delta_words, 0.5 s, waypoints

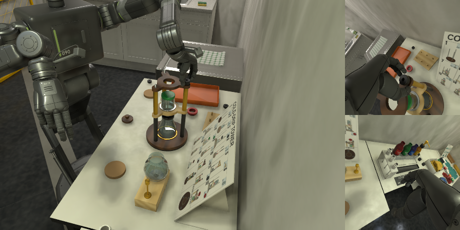R -280 462 533, 0 100 0, 45 0 -89, 69, tips 16 5 124, 21 90 125, 4 89 125, -10 40 66, -21 39 60. L 76 485 857, 0 100 0, -59 0 -80, 34, tips 15 -22 125, 23 -71 126, 7 -71 125, -10 -40 66, -21 -39 60. Base. Camera 803, 3 61 79, 100 -4 0

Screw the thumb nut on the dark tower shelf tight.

R near 1 tipaway 0 close 1t500500500m500499501r500500500l500500500 L down 1 cw 6 close 13t500494500i500506500m500507500l500500500 B500500500
